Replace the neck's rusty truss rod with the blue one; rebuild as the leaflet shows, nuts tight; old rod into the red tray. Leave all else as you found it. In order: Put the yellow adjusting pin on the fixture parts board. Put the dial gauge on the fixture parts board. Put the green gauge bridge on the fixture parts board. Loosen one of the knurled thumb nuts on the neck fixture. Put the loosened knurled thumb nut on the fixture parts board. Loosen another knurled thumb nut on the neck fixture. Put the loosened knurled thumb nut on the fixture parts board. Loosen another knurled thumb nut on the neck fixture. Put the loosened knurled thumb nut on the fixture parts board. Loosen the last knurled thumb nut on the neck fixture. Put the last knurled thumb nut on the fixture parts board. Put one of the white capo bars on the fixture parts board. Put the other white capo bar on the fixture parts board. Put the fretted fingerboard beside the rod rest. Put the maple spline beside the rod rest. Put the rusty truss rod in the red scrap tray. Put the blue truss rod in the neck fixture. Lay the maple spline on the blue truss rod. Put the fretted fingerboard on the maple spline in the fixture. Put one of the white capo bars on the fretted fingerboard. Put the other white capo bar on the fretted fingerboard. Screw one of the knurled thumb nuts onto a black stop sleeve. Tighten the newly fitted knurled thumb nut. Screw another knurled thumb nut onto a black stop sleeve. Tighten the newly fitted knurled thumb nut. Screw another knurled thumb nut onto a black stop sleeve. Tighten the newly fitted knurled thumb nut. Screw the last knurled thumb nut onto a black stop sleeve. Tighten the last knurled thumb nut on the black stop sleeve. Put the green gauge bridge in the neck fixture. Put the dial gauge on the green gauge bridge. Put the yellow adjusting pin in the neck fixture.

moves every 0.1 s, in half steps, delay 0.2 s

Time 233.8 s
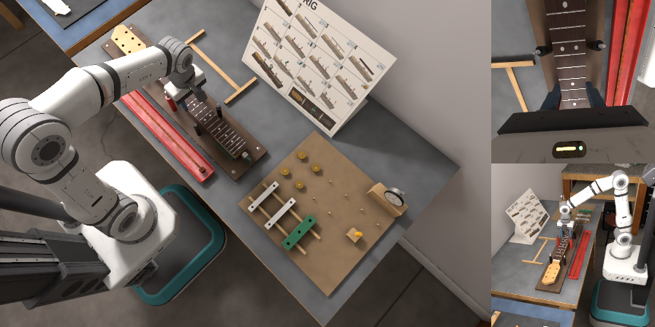C572 R452709362499600500428499431049e409607292

hold
hold
hold
R502502500
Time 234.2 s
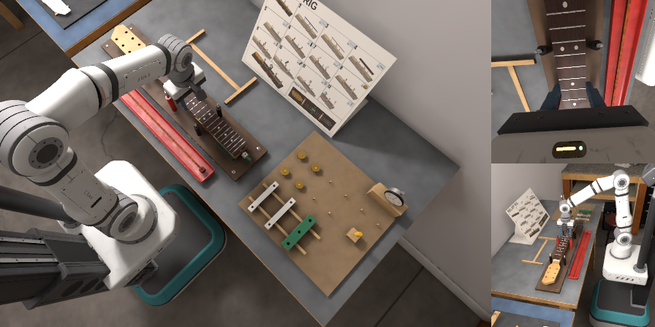C572 R452707362499600500428499431049e408607291

R502506500
R500510500
R498508500
R500506500
R500506500
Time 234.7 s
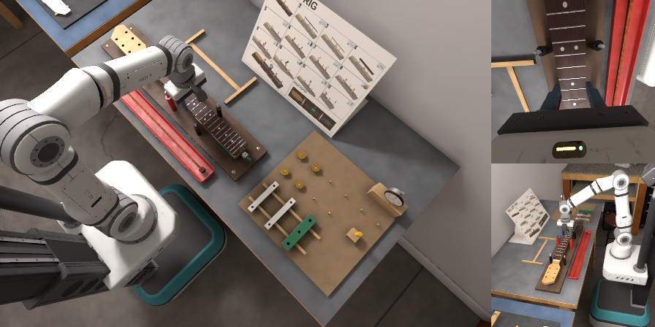C572 R452709362499600501428499431049e408607291

R500506500498500500500
R500506500
hold
hold
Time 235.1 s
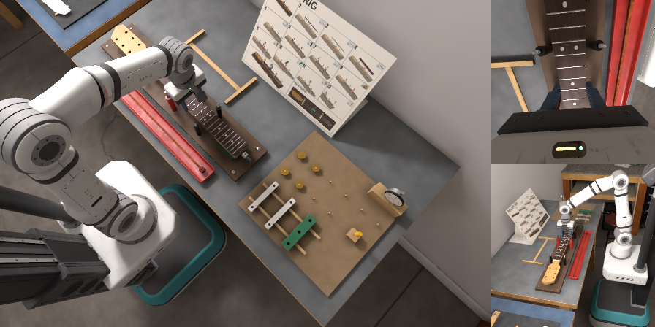C572 R452709362499600500428499431049e409607292

R500500500
R500494500
R500488500502500500500
R500484498
R500488498502500502500
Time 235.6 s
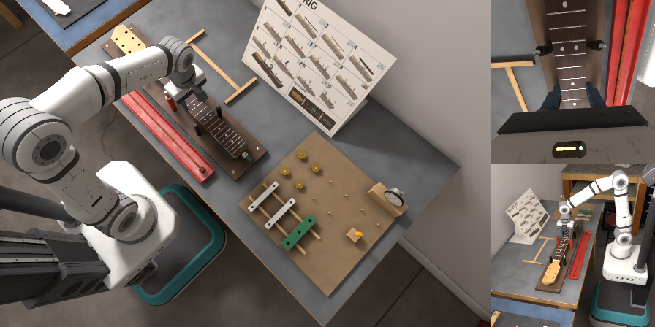C572 R452709362499600499428499431049e409608292

hold
hold
hold
R500502500
